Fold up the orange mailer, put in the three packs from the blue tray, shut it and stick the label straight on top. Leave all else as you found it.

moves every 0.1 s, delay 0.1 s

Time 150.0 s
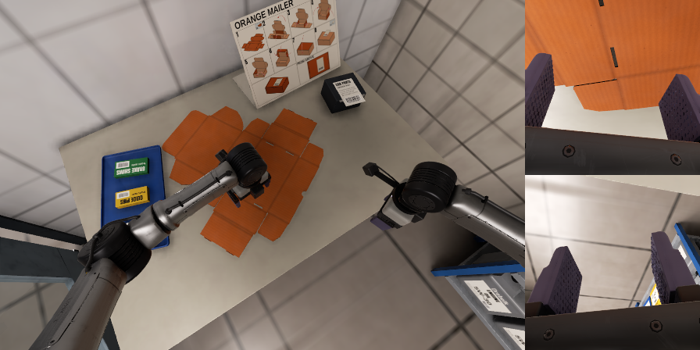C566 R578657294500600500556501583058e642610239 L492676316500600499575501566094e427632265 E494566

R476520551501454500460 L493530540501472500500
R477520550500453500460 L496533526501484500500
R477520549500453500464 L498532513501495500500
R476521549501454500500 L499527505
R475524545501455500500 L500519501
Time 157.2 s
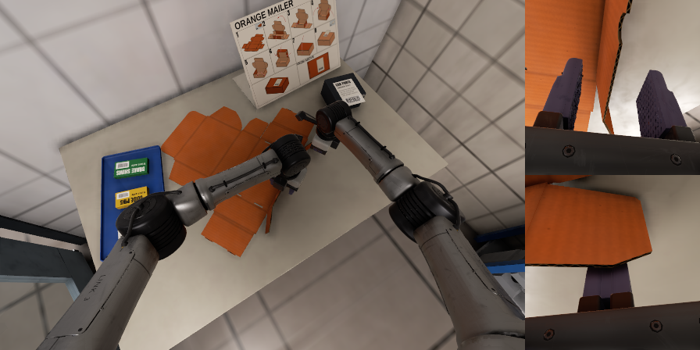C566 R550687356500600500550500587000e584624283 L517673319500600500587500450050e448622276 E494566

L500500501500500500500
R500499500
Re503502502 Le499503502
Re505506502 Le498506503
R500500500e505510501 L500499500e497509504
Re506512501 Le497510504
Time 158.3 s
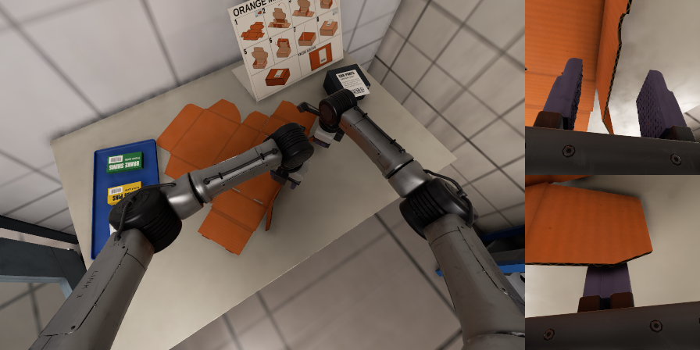C566 R550676356500600500550500587000e588621284 L517662319500600500587500450050e446618279 E494566

Re505514503 Le499512505
Re504513503 Le499512504
R500501500e503511502 Le499510504
Re502509502 L500501500e500508503
Re501507501 Le500506502
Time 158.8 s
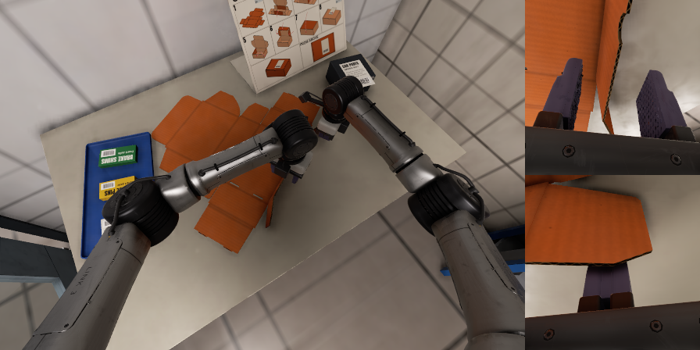C566 R550665356500600500550500587000e591618285 L517651319500600500587500450050e445614281 E494566

R500501500
Re500502501 Le500502501
hold
hold
hold
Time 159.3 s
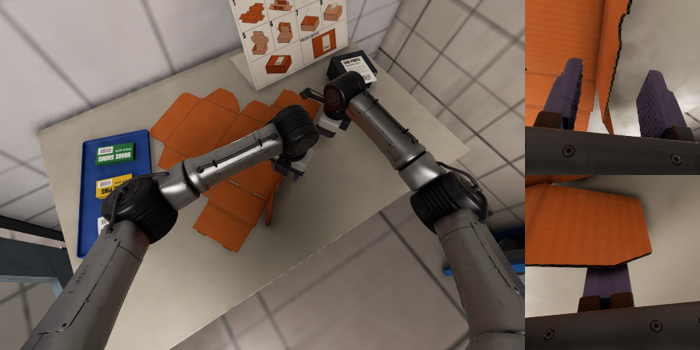C566 R550662356500600500550500587000e592617286 L517648319500600500587500450050e445612282 E494566

hold
R502501495 L498514502499499500500
R504501490499499500500 L495525505
R504501492 L494527504
R501500497 L494521504500500500460
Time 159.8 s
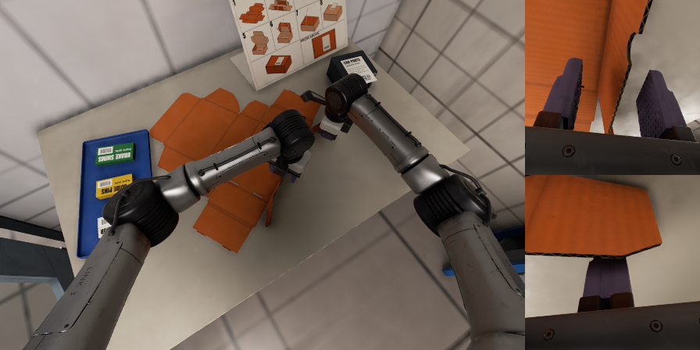C566 R551663354500600499549500587000e593618285 L516655321500600499587500451050e445614281 E494566

L496511503500500500460
L498503501500500500460
hold
L501500500500500500460
L500500500500500500464
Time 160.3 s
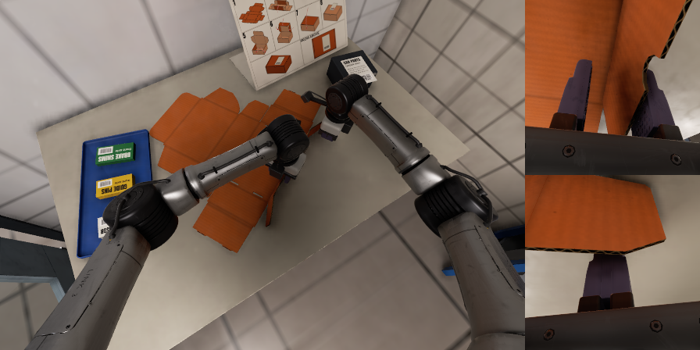C566 R551663353500600499549501587000e594618284 L514659321500600499587500451031e444616280 E494566

hold
hold
hold
hold
R502500496 L501501497
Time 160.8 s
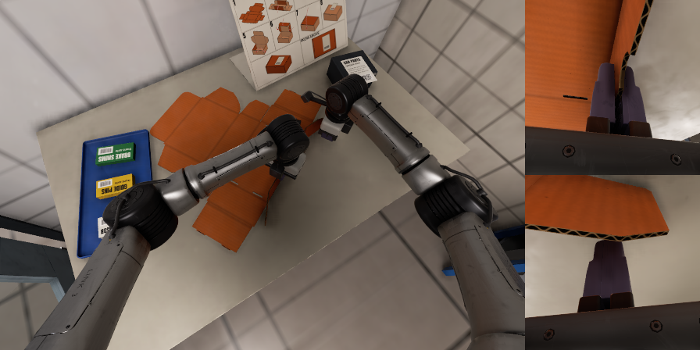C566 R551663354500600499549501587000e594618284 L514659321500600499587500451003e444616280 E494566

R510500479500504500500 L505501484500504500500
R519501458500509500500 L509501469500509499500
R525502440500513500500 L512501458500513499500
R526502432500516500500 L512501454500515500500
R524501430500518500500 L509501455500517500500
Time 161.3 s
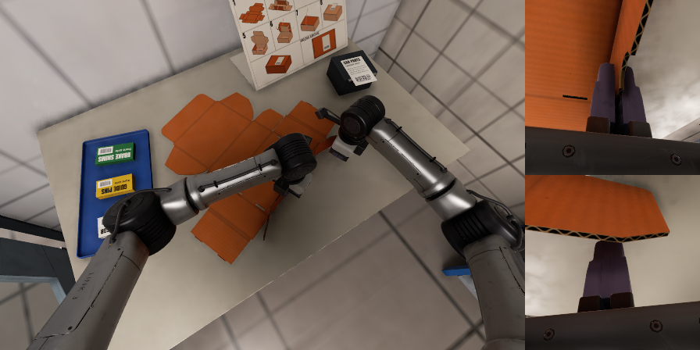C566 R559663334500600500561500579000e608623273 L518659307500600499579500439003e443619278 E494566

R521500429499519500500 L506501458500519499500e494506496
R515500432499519500500 L503501463500519499500e493503498
R509500438499519500500 L500501469500518499500
R503500447499518500500 L496501477500517499500
R499500457499516500500 L493501484500516500500
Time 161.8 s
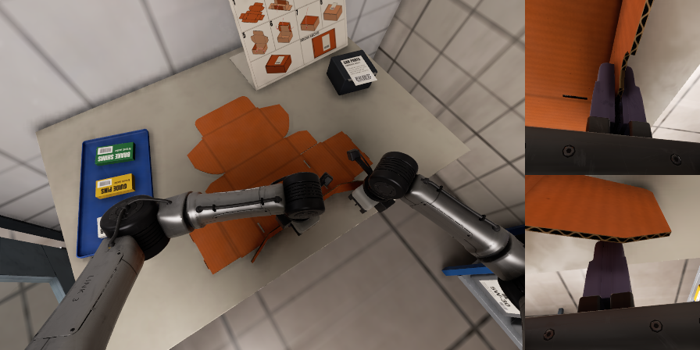C566 R568662298500600500585500553000e629624248 L520659287500600500553500415003e440622276 E494566

R496501468499514500500 L492501491500514500500
R495501477500511501500 L493501496500511499500
R496500487500507501500 L495501499499506499500
hold
hold
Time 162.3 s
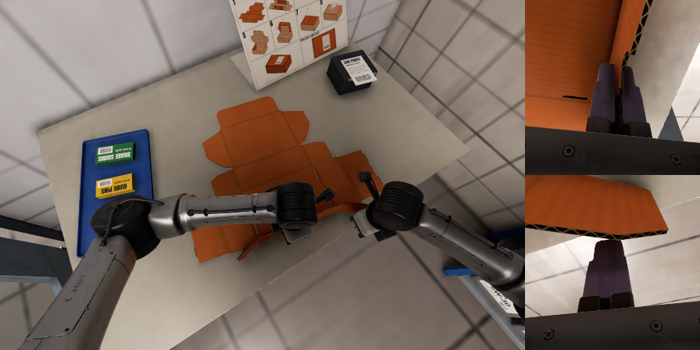C566 R566662285500600500594500535000e633624238 L517659283500600499536499407003e436621276 E494566

hold
L500501501501500500500
hold
R499500512 L500502501
R498500533 L500504501
R499500543 L500505501
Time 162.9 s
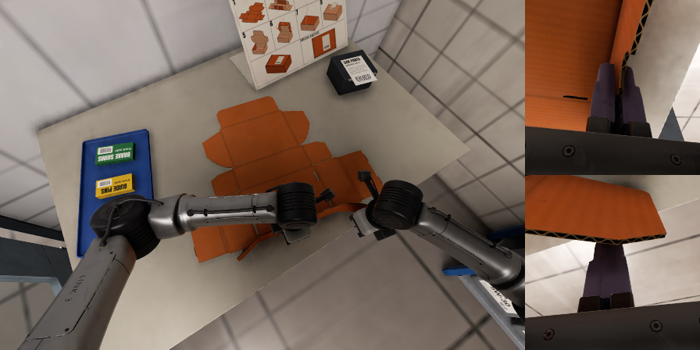C566 R566662287500600500594500535000e632625239 L517659283499600500536500407003e436621276 E494566

R505499537
R503499527
R491500521
R480500517
R475499512
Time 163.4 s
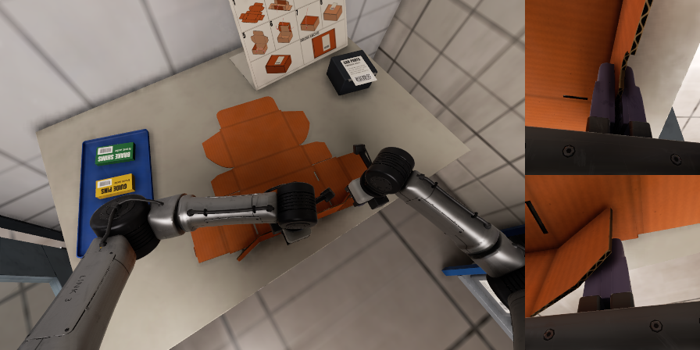C566 R565663304500600499594501535000e625627250 L517659283500600499536500407003e436621276 E494566

R475500506
R477500499e485505511
R481500499e492498513
R485500504e493495514
R486499505
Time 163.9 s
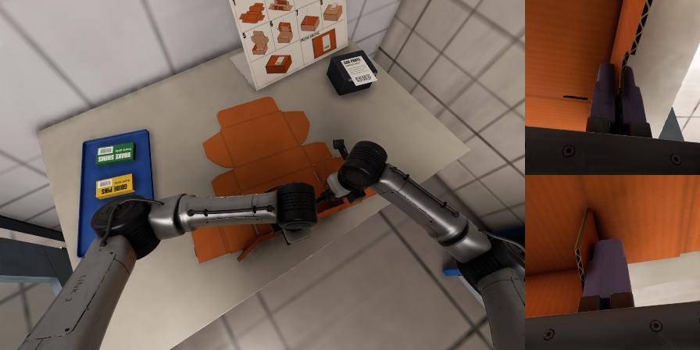C566 R553663307500600500594500535000e616630257 L517659283500600499536500407003e436621276 E494566

R484499499
R484500492e492503505
R485500487e497498506
R489500484e501497503
R494500481e503499497
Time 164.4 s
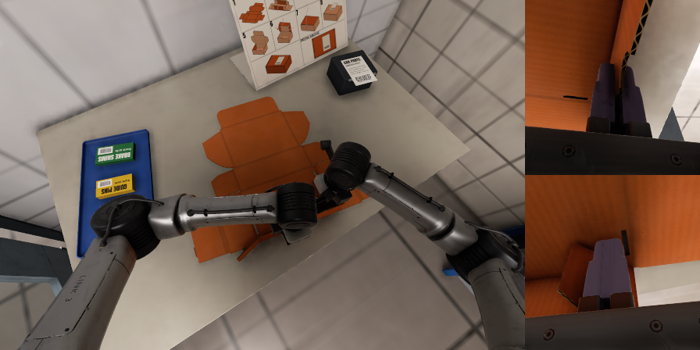C566 R544662306500600500594500535000e612630262 L517659283500600499536500407003e436621276 E494566

R497501484
R499501492
hold
hold
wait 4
R502500505
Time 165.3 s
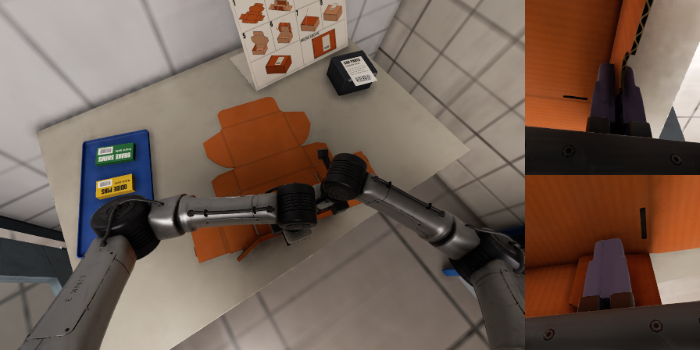C566 R543662300500600500594500535000e613630260 L517659283500600500535500406003e436621276 E494566

R506500517
R513500524 L500504501500500500537
R519500519 L500501501
R523500510 L501499499
R523500502 L502498496
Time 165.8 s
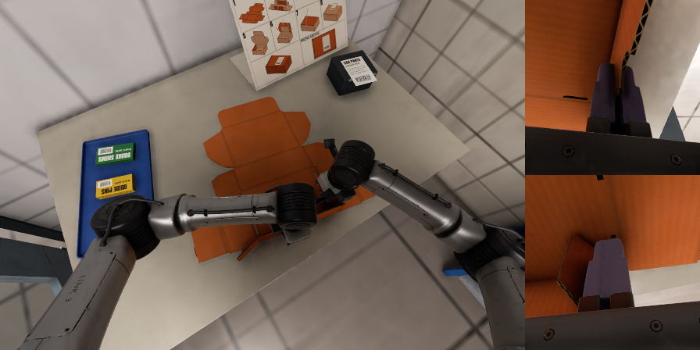C566 R549663308500600500594501535000e615628262 L517659283500600499535500406003e436621276 E494566

R523500504 L502486495
R524500513 L501467496e500474517
R520501527500501500500 L487465506500509500477e486459522
R511502540500502499500 L465481522500525500500e464464513
R501503546500502500500 L448497532500537500500e450473502
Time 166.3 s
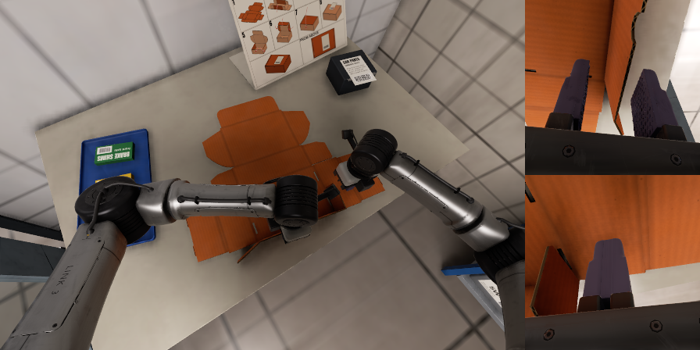C566 R561663317500600499594500534000e620623260 L514648284500600500525500403040e434612281 E494566

R497504547500502500500 L442505533499541500500
R497504546500502500500 L444511531499541500500
R497504545501502500500 L447517530500541500500
R494506538 L447523527501542500500
R492510530501501499500 L446528525501542500500
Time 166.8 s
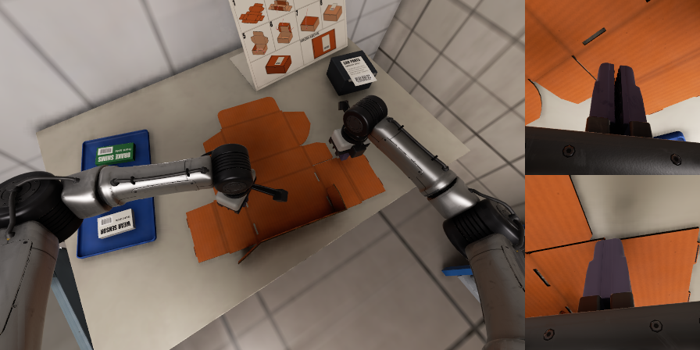C566 R560665341499600499595501531000e608622273 L484653301500600500451500413000e408601279 E494566

R493513519500501499500 L450529522500539500500
R495514509 L457527519500535500500
R498511502 L470524514500526500500
L485523507500514500500
R501502500 L496518503501505500500
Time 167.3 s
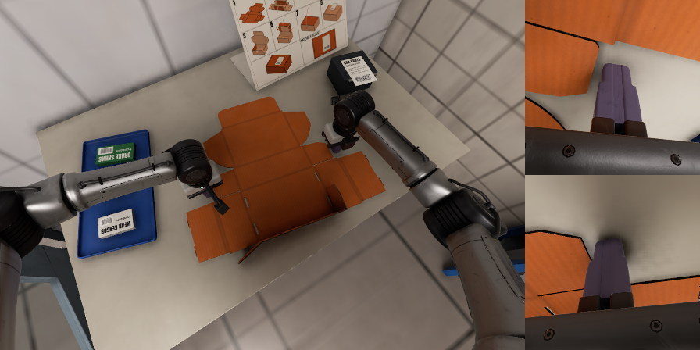C566 R558671349500600499595500530000e599622279 L461668311500600499410500457000e394599271 E494566

L500508501
hold
hold
R499502498 L503503502500500501500
R497502497 L506502503
R495501496 L509502504
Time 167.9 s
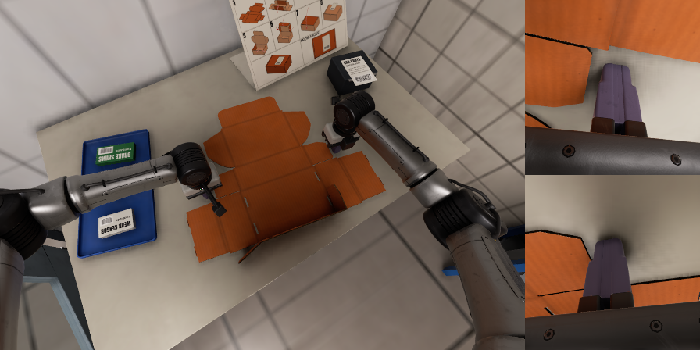C566 R558671349500600500595500530000e600622279 L461671312499600500409499459000e395601271 E494566

R495501495498500500500 L510501503499500499500
R497499497492500498500 L508500502493500496500
R499498498485500495500 L506499501486500493500
R499498499482500494500 L504498500483500491500
R498498498482499496500 L504498500485501490500
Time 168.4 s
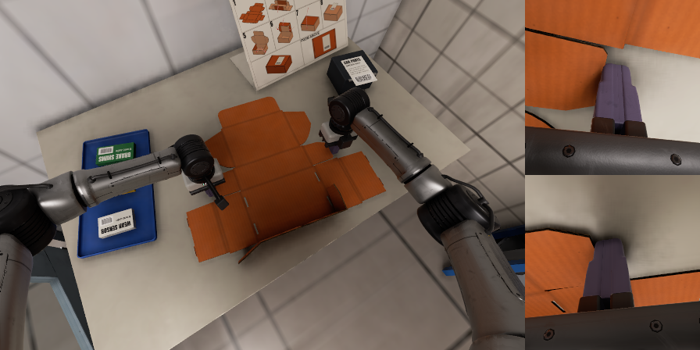C566 R556670347504599489596500529000e595621282 L463670313504599489409499460000e398601273 E494566

R498498498486493505500 L504498500493507487500
R497498498490488516500 L505498500503512482500e488503491
R495496498491491524500 L505497500510509476500
R494494498490496527500 L507494501511503473500
R491489497492499522500 L509489502508500478500
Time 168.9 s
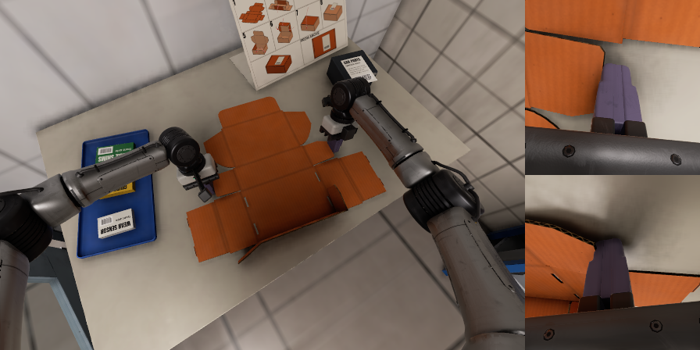C566 R555668347491593465589523539000e588617287 L464668313529594480407523471000e393604269 E494566

R489486496495500514500 L511484504505500486500
R487484495499499503500 L514482504502500497500
R485485495503499493500e507496500 L515483505498500506500
R486484495506500485500e510488504 L516483505494501515500
R485484495508500479500e507482508 L518484506492501521500
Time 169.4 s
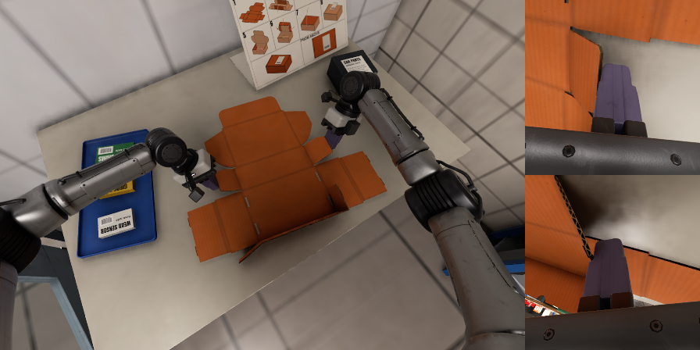C566 R550661345476588460584540538000e590616287 L469661315544589486412540473000e391604266 E494566

R482486494509500476500e500479512 L521486508491500524500
R478490492508500477500e493479513 L523490509491500524500
R477498490505500486500e489487510 L524497509494500516500
R478507491502500495500e488498505 L523506508498500507500
R481514492 L518514505
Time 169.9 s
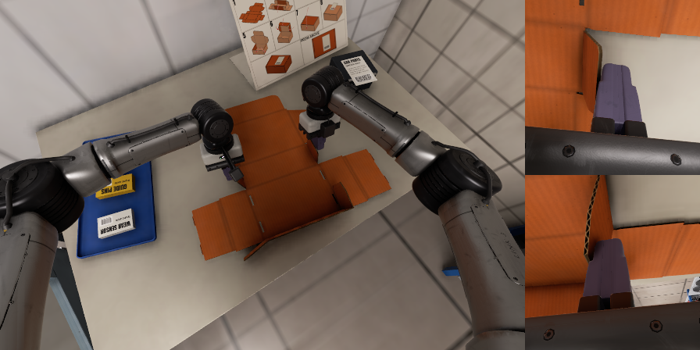C566 R540655341512596473591500541000e589607293 L480655319510596473404501471000e412596282 E494566

R484517493 L514520503
R488517494 L511525502
R491516495 L510525500
R493514497 L509515502
R495513498 L505514502
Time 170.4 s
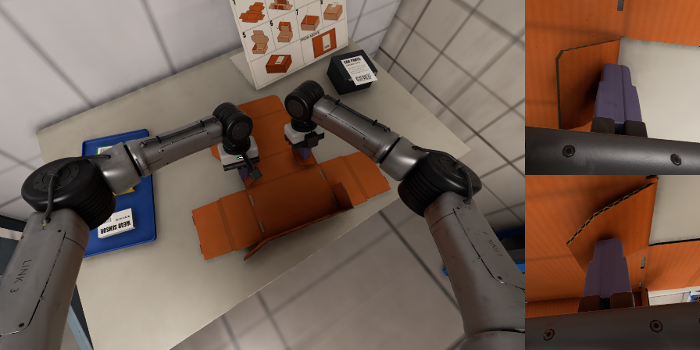C566 R532663338512596473591500541000e583611293 L488663322508596472404500471000e423600285 E494566

R497509498 L502508501
L500503500
hold
hold
hold
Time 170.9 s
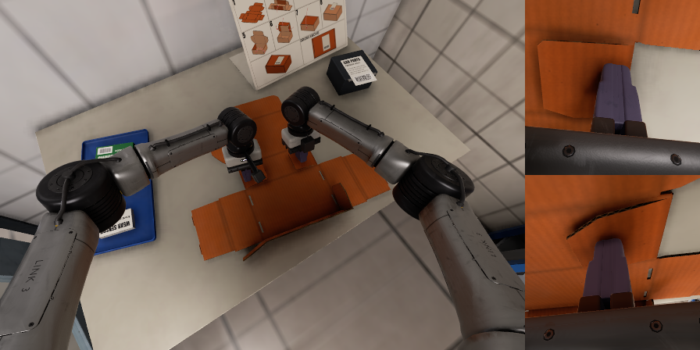C566 R530667338512596473591500541000e581612292 L490667323508596473404500471000e425602284 E494566

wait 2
R499499500 L499498499
R501489501 L497488498e494491502
R506477502 L493478497e487485502
R516472506 L484472495
R526474510 L476474491
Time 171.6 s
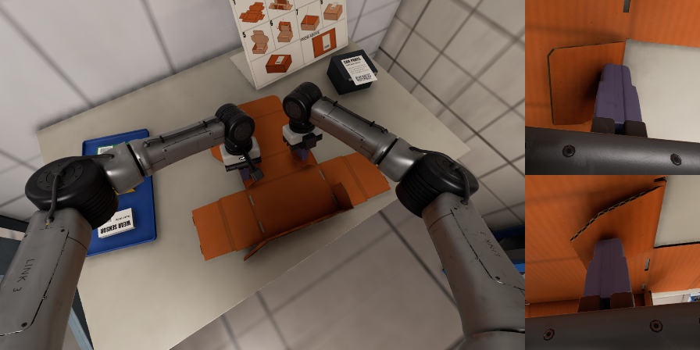C566 R531662338512596473591500541000e583610293 L488662322508596473404500471000e422598285 E494566

R529482511 L471482489
R530492510 L472490490497500499540
R536496507503500501500 L485487495484498495540
R544497504506500503500 L501481500471497491540
R553503497508500503500e548496478 L517482502465497488540
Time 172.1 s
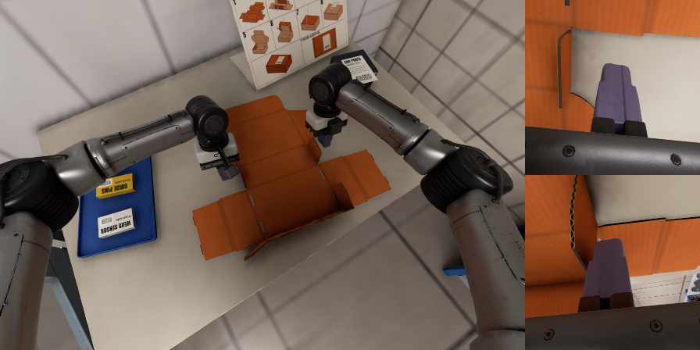C566 R547653343511596475591500541000e594605292 L475652317511592464405500469000e410595282 E494566

R556510489508500504500e553497470 L524489499466497488537
R555514482509500504500 L520502496478498492500
R553516480509500504500 L511511495
R546515483508500504500 L504509498
R539512487507500503500
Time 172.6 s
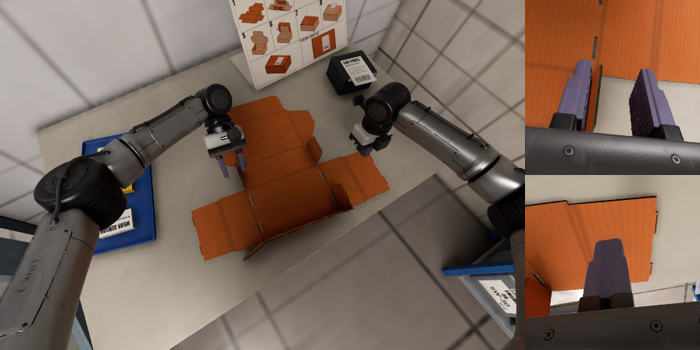C566 R576659337504599491591500541000e621604275 L484649317526564428406500466041e426601285 E494566

R530508490505500502500 L500500501
R522506492503500502500
R511504496502500501500
hold
hold
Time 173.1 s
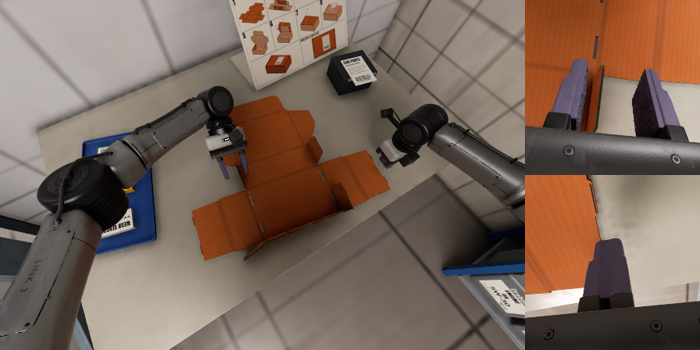C566 R591663332500600500591500541000e633602263 L484650317526565428406500466042e426602285 E494566

hold
hold
hold
L505513499
R500500500 L509526499
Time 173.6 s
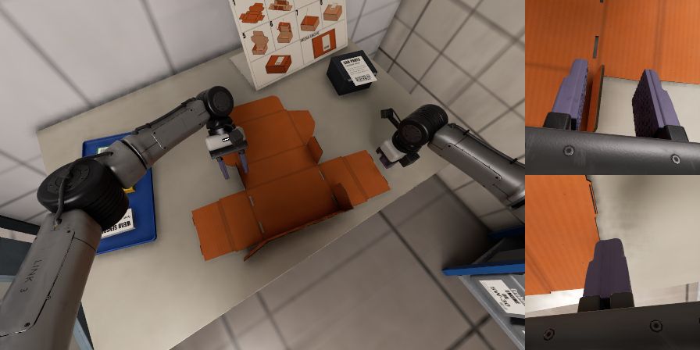C566 R591663332500600500591500541000e633603263 L484650317526565428406500466042e426602285 E494566

L511528498
L508521499500500500460
L503512500500500500460
L500504500500500500460
hold
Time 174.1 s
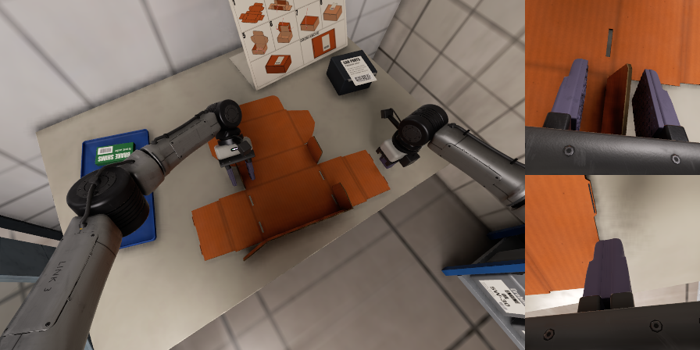C566 R591663332500600500591500541000e633603263 L488661316526564428406500466042e434607284 E494566

L500500500500499500466
hold
hold
hold
L500500500501500501500
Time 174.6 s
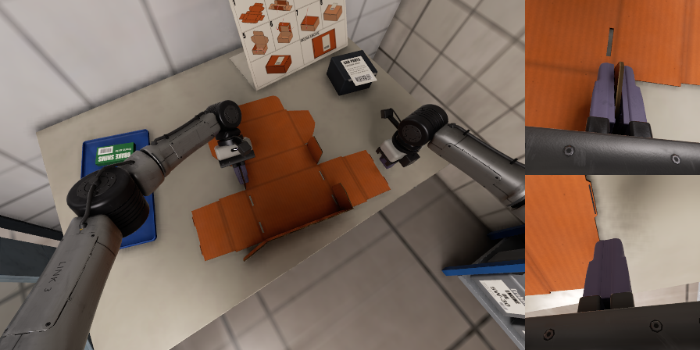C566 R591663332500600500591500541000e633603263 L488661316527564428406500465003e434607284 E494566

L501499499505500502500e491494502
L501499497510500503500
L502499495515500506500
L502499493520500508500
L503500492524501509500
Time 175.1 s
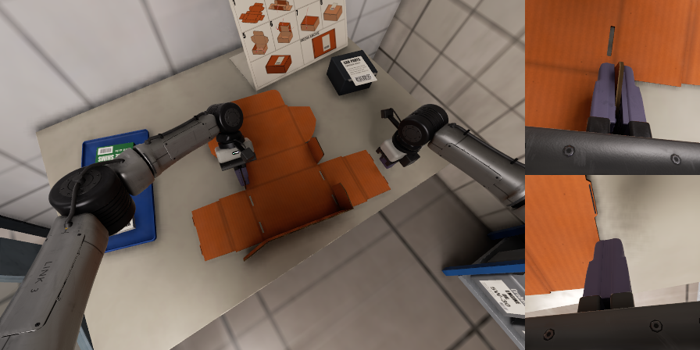C566 R591663332500600500591500541000e633602263 L489661315523575438406500465002e427604284 E494566

L503500491527501510500
L503502491529501511500e482482501
L503503490530500512500
L504504490530500512500
L504505491530501512500
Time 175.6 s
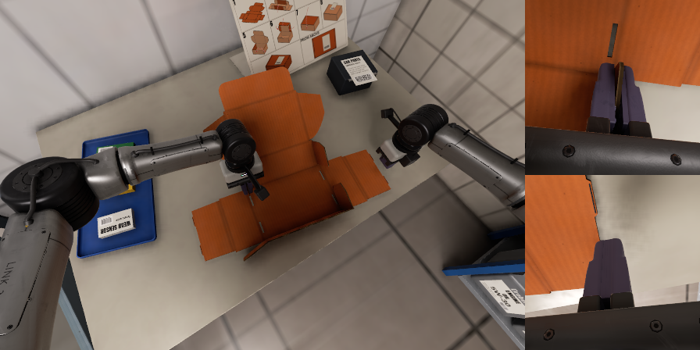C566 R591663332500600500591500541000e633602263 L490661310507598483407500464002e416596284 E494566

L504507492530501512500
L503508493530500512500
L502508494528500512500
R501502500 L502508495526500511500
R505509501 L502508496522500509500
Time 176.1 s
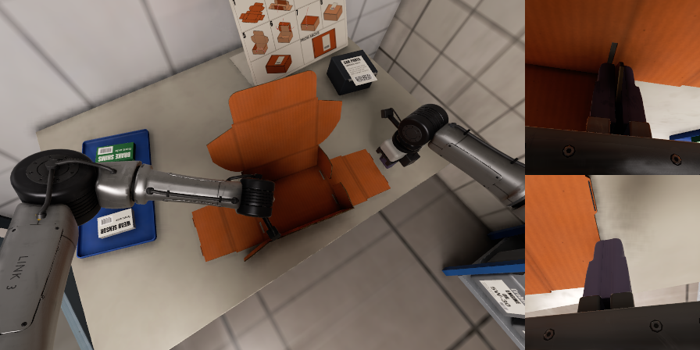C566 R591663332500600500591500541000e633602263 L492664306486591538407500464002e421595286 E494566

R508517501 L501507498517500507500
R506519500 L500508499509500504500
R501516500 L500510500
R499509500
R501502499500501500500 L500510500
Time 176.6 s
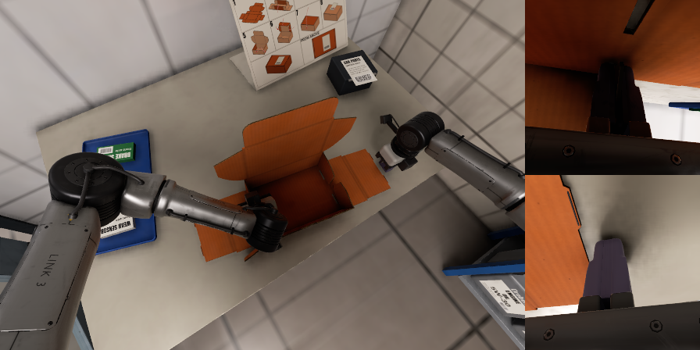C566 R593671332500600500591500541000e632605263 L493667305477577560407500464002e429599286 E494566

R501502499
hold
hold
R498502499500499500500
R495502499
R491501499
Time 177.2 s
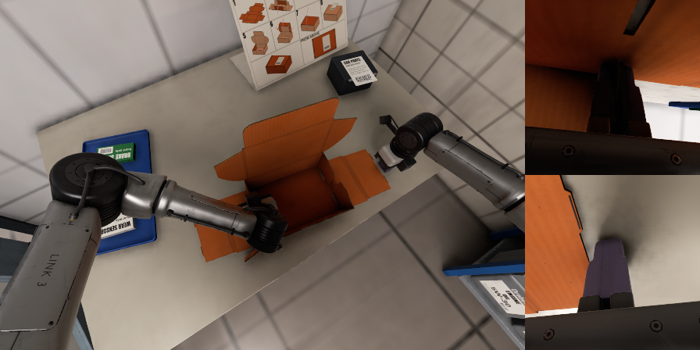C566 R593670332500600500591500541000e632605262 L493667305477577560407500464002e429599286 E494566

R490501499501499501500
R494499500507499504500
R498498499514499507500
R498498499517500508500e518492479
R498498499516501509500
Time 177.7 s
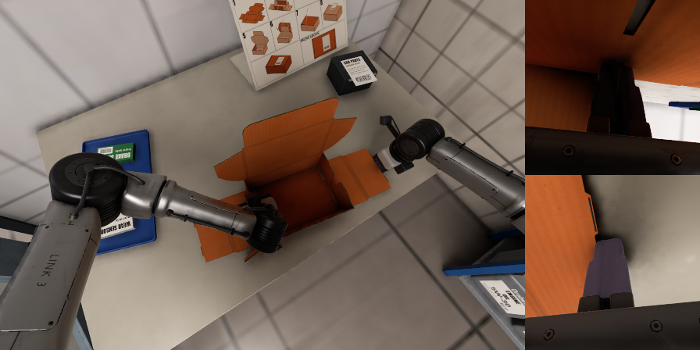C566 R590670332494599514591500542000e634605259 L493667305477577560407500464002e429599286 E494566

R498498498507507513500
R497497497497512517500
R496492496491509520500
R495485495491503521540
R491476493494500516540
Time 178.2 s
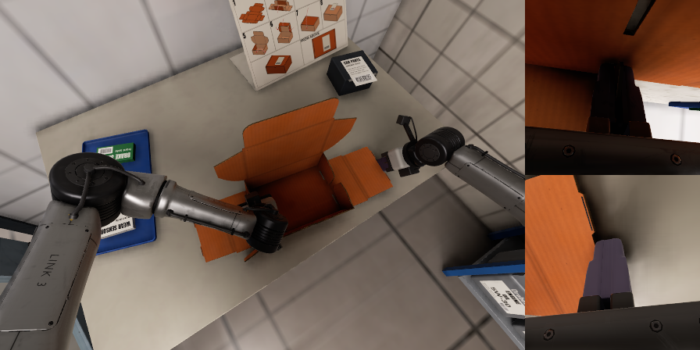C566 R590667332469593519592525529000e639603253 L493667304477577560407500464003e429599286 E494566

R488471491496499509540
R483468489496498500540
R479467487496496492540
R477469486496495485540
R478473487495496481540 L500510500499500500500
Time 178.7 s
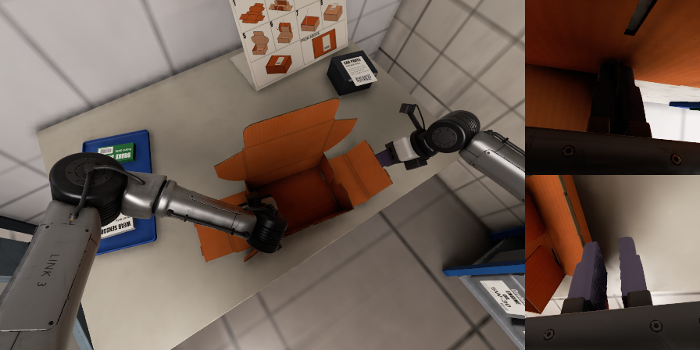C566 R581650327466594510591529531020e641598253 L493667305477577560406500465003e429599286 E494566

R479476488495500481540
R480480487495504482540
R480484485494512485540
R479487484495519489540
R479490481497525494534
